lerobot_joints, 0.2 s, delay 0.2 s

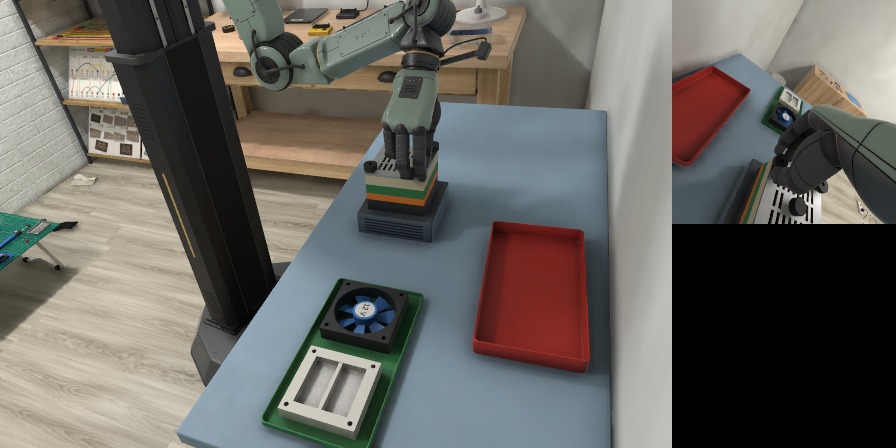R joints -3 13 100 -39 -109 75, 564 -96 151, 0 0 -100, 5 -100 0, 18, tips 20 37 148, 31 74 150, 8 74 149, -13 48 79. Torso joints 770. Camera 876 -818 623, -46 66 -60, 86 50 -12
{"j1.pos": -3.2, "j2.pos": 13.3, "j3.pos": 100.4, "j4.pos": -39.4, "j5.pos": -108.7, "j6.pos": 75.4, "grip.pos": 16, "thumb_x.pos": 19.7, "thumb_y.pos": 36.6, "thumb_z.pos": 148.3, "index_x.pos": 30.7, "index_y.pos": 73.7, "index_z.pos": 149.5, "middle_x.pos": 8.1, "middle_y.pos": 73.9, "middle_z.pos": 149.5, "ring_x.pos": -13.3, "ring_y.pos": 48.2, "ring_z.pos": 78.9, "t1.pos": 770.4}

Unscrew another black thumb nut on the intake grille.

{"j1.pos": -1.8, "j2.pos": 9.0, "j3.pos": 106.2, "j4.pos": -35.8, "j5.pos": -100.4, "j6.pos": 61.8, "grip.pos": 1, "thumb_x.pos": 22.0, "thumb_y.pos": 59.3, "thumb_z.pos": 140.8, "index_x.pos": 28.7, "index_y.pos": 62.6, "index_z.pos": 146.0, "middle_x.pos": 7.0, "middle_y.pos": 62.9, "middle_z.pos": 145.0, "ring_x.pos": -13.3, "ring_y.pos": 48.2, "ring_z.pos": 73.0, "t1.pos": 770.4}
